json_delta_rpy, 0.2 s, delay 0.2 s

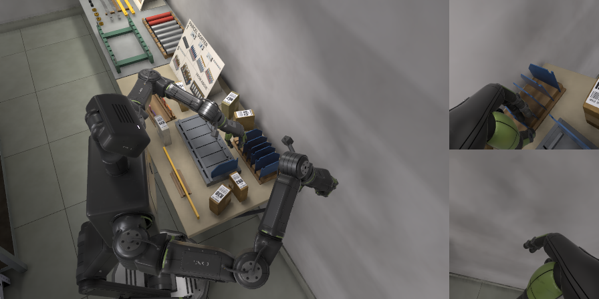R 602 -116 375, 0 0 -100, 100 0 0, 96, tips 15 -12 123, 23 106 124, 6 106 125, -10 40 66, -21 39 60. L 445 267 152, 2 -11 -99, -99 12 -4, 16, tips 15 -31 124, 24 -63 126, 6 -62 125, -10 -41 66, -21 -39 59. Base. Camera 202 -584 1326, 13 58 -81, 98 -21 1

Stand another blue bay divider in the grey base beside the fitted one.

{"left": {"position": {"x": 12.2, "y": 12.0, "z": 0.8}, "rotation": {"roll": 0.1, "pitch": 0.4, "yaw": 13.9}, "grip": 0.18}}
